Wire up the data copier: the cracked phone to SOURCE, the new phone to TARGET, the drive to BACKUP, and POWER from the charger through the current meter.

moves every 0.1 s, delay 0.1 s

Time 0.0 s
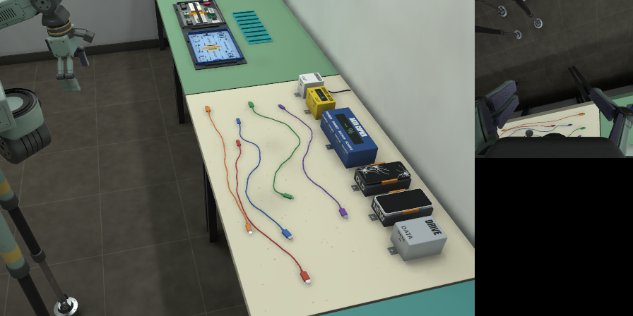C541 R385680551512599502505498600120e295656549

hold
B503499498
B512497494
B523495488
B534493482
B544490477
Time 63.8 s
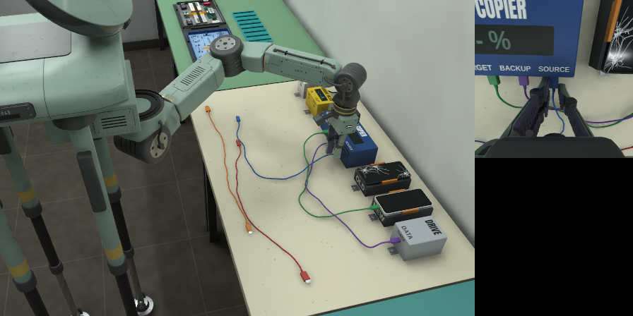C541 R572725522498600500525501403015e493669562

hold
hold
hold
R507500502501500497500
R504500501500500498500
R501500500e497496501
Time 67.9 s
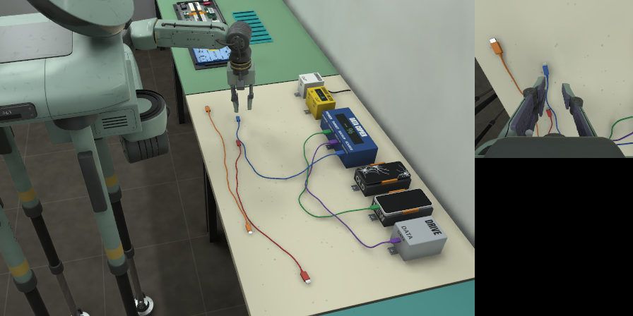C541 R502720574503600504600497499030e410664575

R493514505496493503500
R497511502498496502500
R499508501
R500504500
R500502500
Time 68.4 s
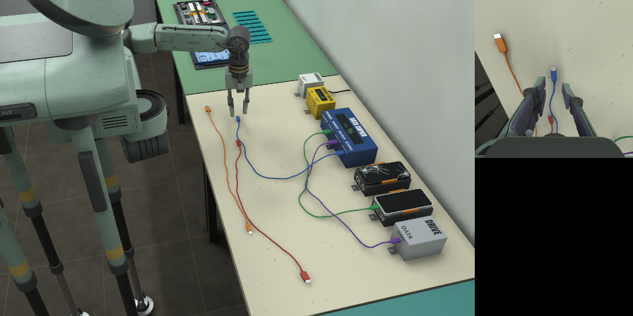C541 R500725575500600500600500506030e410666575

hold
hold
hold
R501508499500496500500
R501516498500493500500e501502501
R500518498500495500500
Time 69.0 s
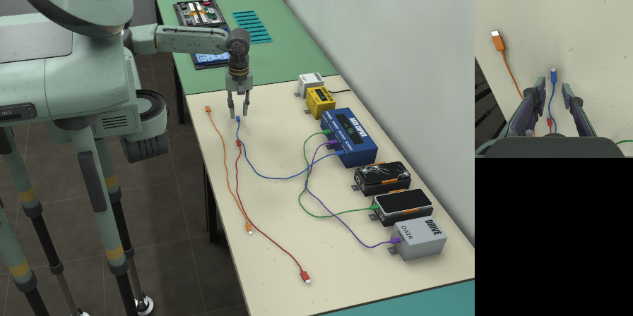C541 R501729575500600500599500512030e410667576

R500515499
R500512500
R500508500
hold
hold
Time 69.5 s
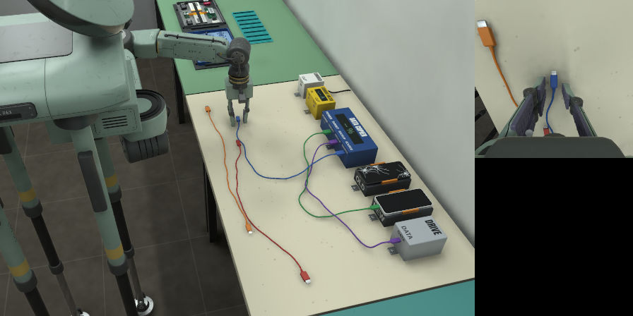C541 R501734575500600500599500513030e410669576

R500501500500500500470
hold
hold
hold
hold
hold
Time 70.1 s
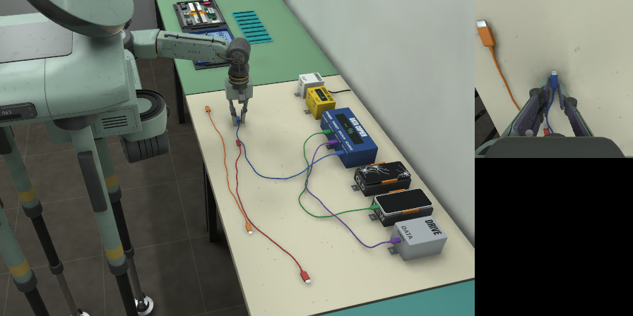C541 R501734575500600500599500513012e410669576

hold
hold
hold
hold
R501490500501501499500
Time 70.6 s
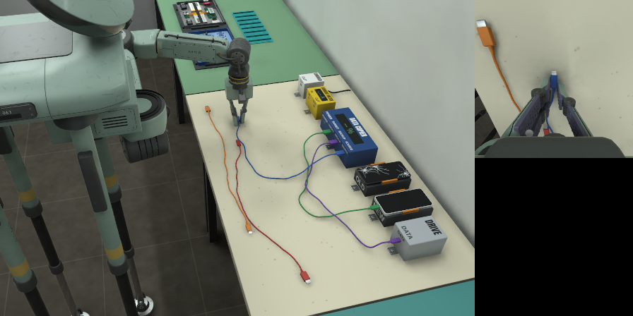C541 R501734575500600500599500513011e410669576

R502478498503503498500
R504471495505507497500e497485495
R508471490507511495500e497484494
R514475482508513494500
R520482475509513493500
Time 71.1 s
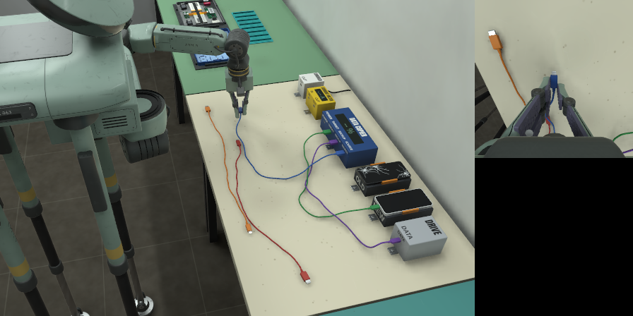C541 R503722571507599509600493500011e409663574

R525490469509514493500
R527496466508515492500e517495504
R527499466507515492500e519497504
R527500464506516493500e523498505
R528501462505516494500e528499506
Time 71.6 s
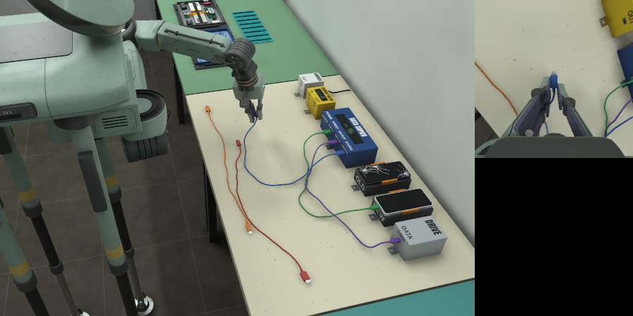C541 R517718554525595520594482471011e420660576

R529501461504516495500e533498506
R530501460502517496500e537499505
R530501460501517497500e540498502
R529501460501517499500e544500501
R529500459501517501500e552515503
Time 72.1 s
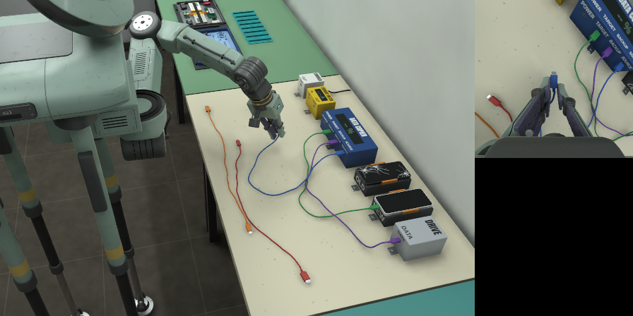C541 R533718532537592516579478443011e441659578

R530501459500517504500e557516499
R529502461500516506500e554505492
R527501462500516507500e551499487
R526500463500515508500e550499483
R527501464500515509500e550500479
